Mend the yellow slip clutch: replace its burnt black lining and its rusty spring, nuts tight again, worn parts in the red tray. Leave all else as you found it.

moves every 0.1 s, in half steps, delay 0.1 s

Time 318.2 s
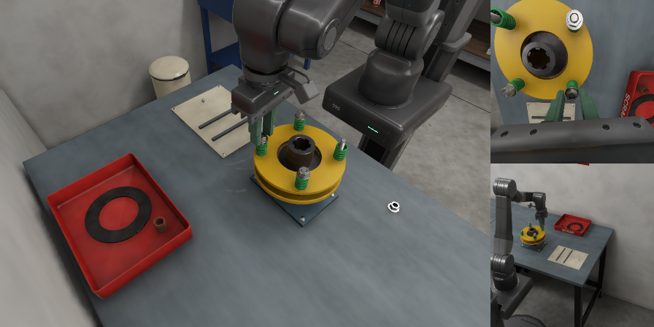C550 R510606353500600500440500420025e572495398

R501498503498382499500
R502498501498392499483
R502498501499432502500
hold
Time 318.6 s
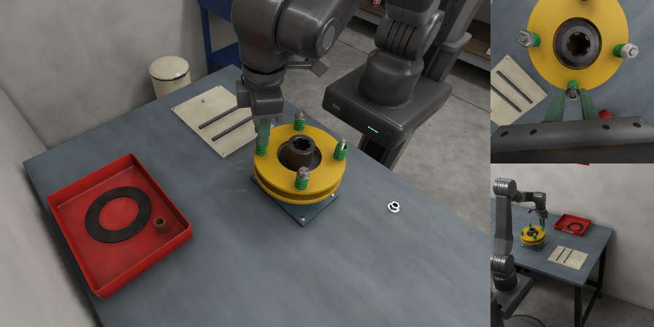C550 R510606353501600500527500404025e572495398

R503500504500496500500
R501500503
hold
R501500503500508500500
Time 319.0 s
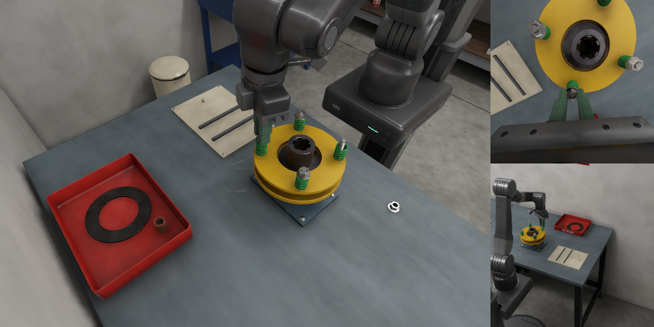C550 R510606353500600500532500405016e572495398

R501500503500550500500
R501500503500592500500
R501500503500612500500
R501500503500616500500
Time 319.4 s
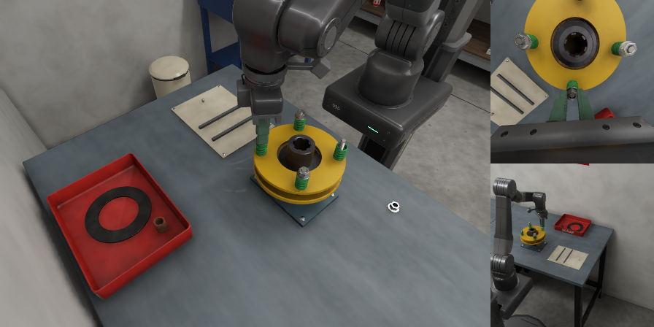C550 R510606353500600500497500400016e572495398

R501500503500618500500
R501500503500618500500
R501500503500616500500
R501500503500616500500
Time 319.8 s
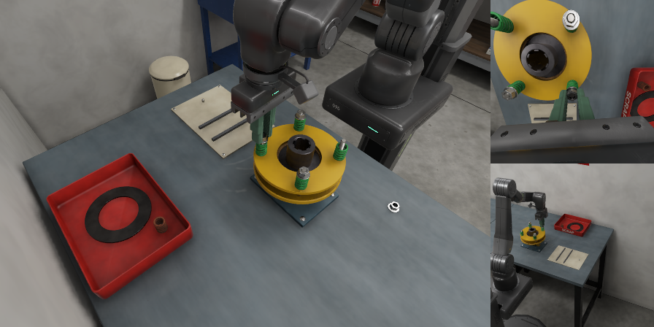C550 R510606353500600500415500447016e572495398

R501500503500616500500
R501500503500618500500
R501500503500618500500
R499500502500616500500
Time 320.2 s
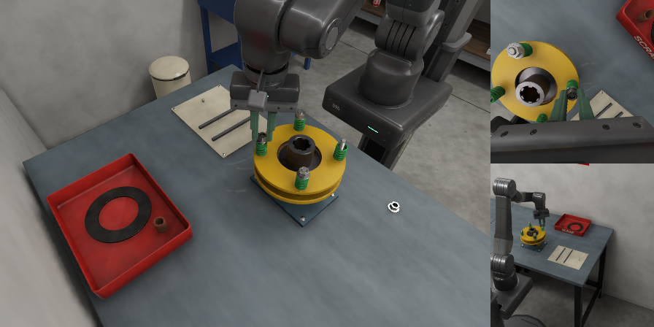C550 R510606353500600500405500531016e572495398

R499500502500616500500
R499500502500618500500
R499500502500618500500
R499500502500616500500
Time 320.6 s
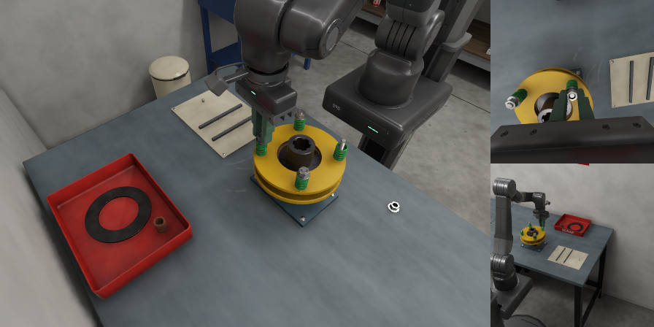C550 R510606353500600500462500593016e572495398

R499500502500616500500
R499500502500618500500
R499500502500618500500
R501500503500616500500
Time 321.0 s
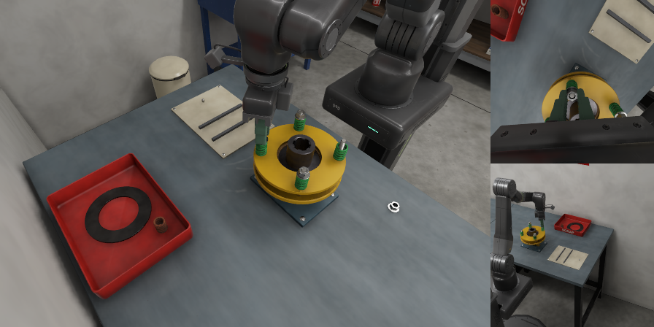C550 R510606353500600500547500588016e572495398

R501500503500616500500
R501500503500618500500
R501500503500618500500
R501500503500608500510
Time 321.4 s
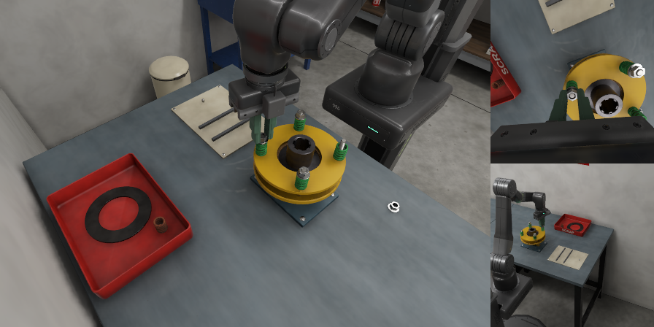C550 R510606353500600500595500532016e572495398

R501500503500568500509
R501500503500526500500
hold
hold
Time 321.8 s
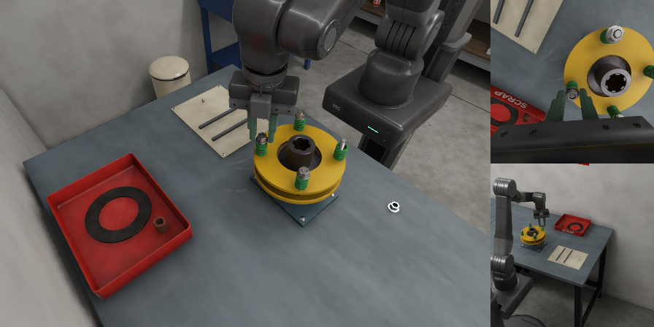C550 R510606353500600500598500479026e572495398

hold
hold
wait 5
R504498502500452500500
R504498502500402500500
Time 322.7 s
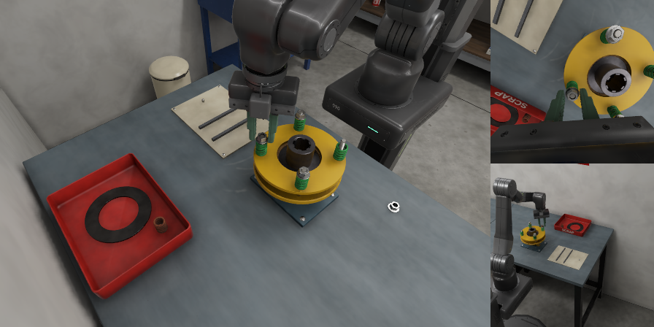C550 R510606353500600500599500484025e572495398

R502498501500384500500
R501500503500384500500
R501500503500384500500
R502498501498384499500
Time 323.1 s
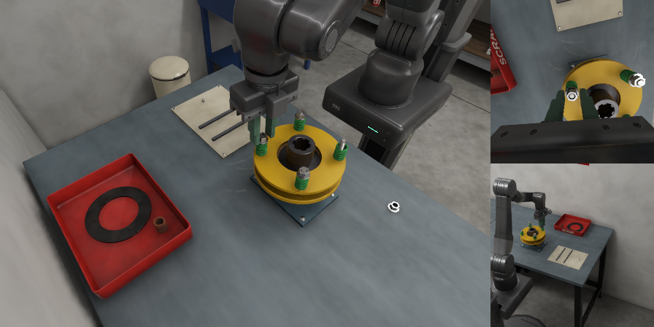C550 R510606353500600501577499564025e572495397

R502498501498382499500
R501498503500382500500
R501498503500384500500
R502498501500384500500
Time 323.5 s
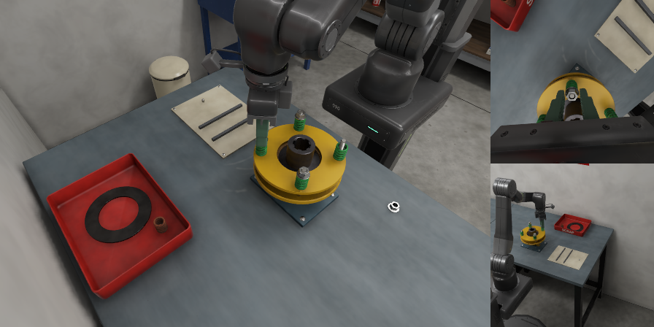C550 R510606353500600500501500600025e572495398

R502500501500384500500
R502500501500382500500
R501498503500382500500
R501498503500384500500
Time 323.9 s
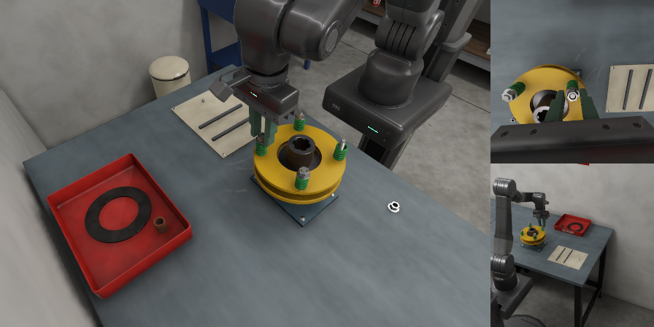C550 R510606353500600500417500556025e572495398

R501498503500384500500
R502498501500384500500
R502498501500384500500
R502500501500382500500
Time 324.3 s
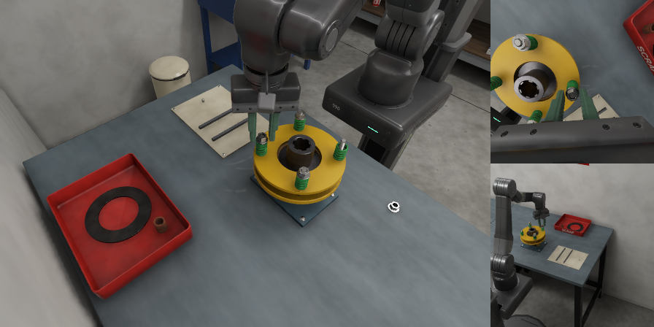C550 R510606353500600500404500473025e572495398

R501500503500382500500
R501498503498384499500
R501498503498384499500
R502498501500382500500
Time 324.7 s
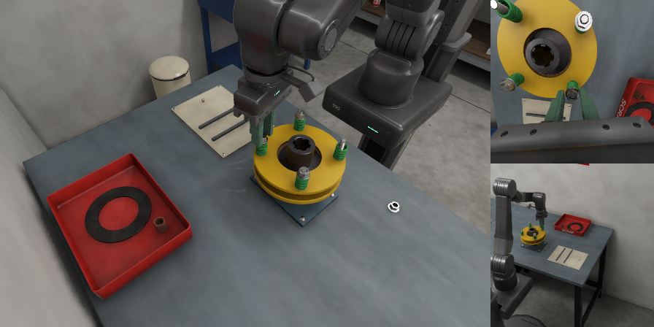C550 R510606353500600500459500409025e572495398

R502498501500382500500
R502498501500392500483
R501500503499432502500
hold
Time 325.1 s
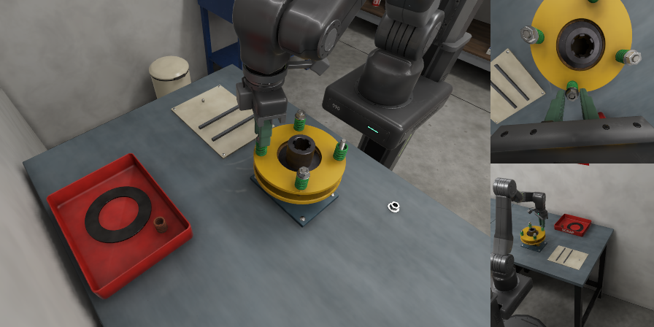C550 R510606353500600500530500405019e572495398

hold
R502498501500508500500
R502498501500548500500
R502498501498592499500
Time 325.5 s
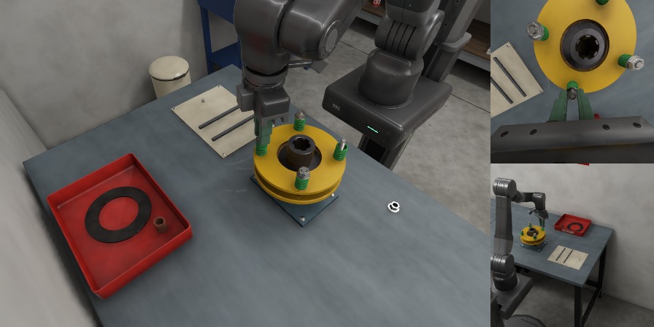C550 R510606353500600500525500403016e572495398

R502498501500614500500
R502498501500616500500
R502498501500616500500
R502498501500616500500
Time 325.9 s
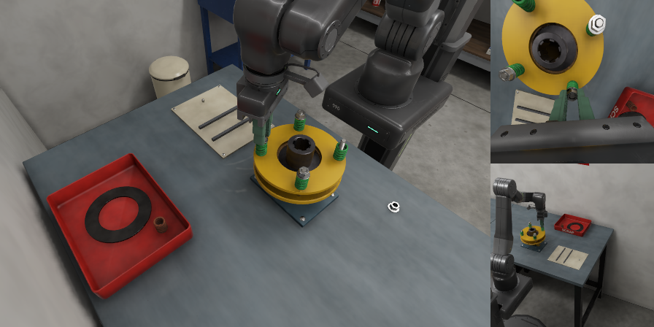C550 R510606353500600500437500422016e572495398

R502498501500618500500
R502498501500618500500
R502498501500616500500
R502498501500616500500
